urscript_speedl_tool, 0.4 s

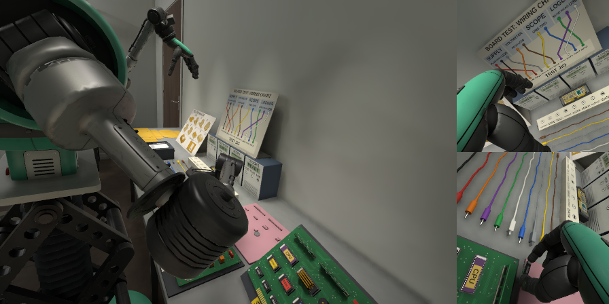R -24 409 631, 2 100 0, -32 1 95, 9, tips 15 30 124, 16 65 125, 6 44 72, -10 40 64, -22 39 58. L -191 -20 930, 0 100 0, -82 -1 -57, 96, tips 15 12 123, 21 -106 124, 4 -106 125, -13 -107 122, -28 -104 102. Base. Camera 478, 3 31 95, 100 -9 0

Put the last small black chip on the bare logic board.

speedl(in_tool([0.219, -0.044, 0.012, 0.01, -0.01, -0.22]), a=5) # right
rq_move(239) # right
set_thumb([0.000, 0.000, 0.000]) # right
set_index([0.000, 0.000, 0.000]) # right
set_middle([0.000, 0.000, 0.000]) # right
set_ring([0.000, 0.000, 0.000]) # right
set_little([0.000, 0.000, 0.000]) # right
speedl(in_tool([0.000, 0.000, 0.000, 0.00, 0.00, 0.00]), a=5) # left
rq_move(0) # left
set_thumb([0.000, 0.000, 0.000]) # left
set_index([0.000, 0.000, 0.000]) # left
set_middle([0.000, 0.000, 0.000]) # left
set_ring([0.000, 0.000, 0.000]) # left
set_little([0.000, 0.000, 0.000]) # left
set_base([0.000, 0.000, 0.000])
